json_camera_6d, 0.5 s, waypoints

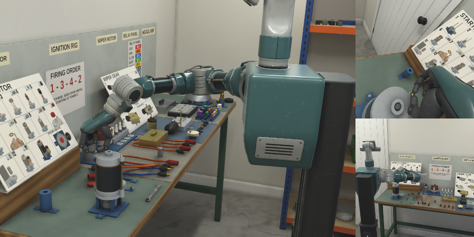R -256 108 1297, -4 96 28, -96 4 -26, 0, tips 17 34 107, 20 54 108, 7 44 63, -10 42 56, -22 42 51. Base. Camera 656, 4 -96 -28
{"arm": {"position": [-0.256, 0.108, 1.297], "rotation": [0.264, 0.279, -0.923, -0.964, 0.040, -0.264], "gripper": 0.000, "thumb": [0.017, 0.034, 0.107], "index": [0.020, 0.054, 0.108], "middle": [0.007, 0.044, 0.063], "ring": [-0.010, 0.042, 0.056], "little": [-0.022, 0.042, 0.051]}, "base": [0.000, 0.000, 0.000]}

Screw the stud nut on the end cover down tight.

{"arm": {"position": [-0.257, 0.108, 1.294], "rotation": [0.393, 0.273, -0.878, -0.919, 0.081, -0.386], "gripper": 0.003, "thumb": [0.017, 0.033, 0.107], "index": [0.020, 0.057, 0.108], "middle": [0.007, 0.045, 0.063], "ring": [-0.010, 0.042, 0.056], "little": [-0.021, 0.041, 0.052]}, "base": [0.000, 0.000, 0.000]}
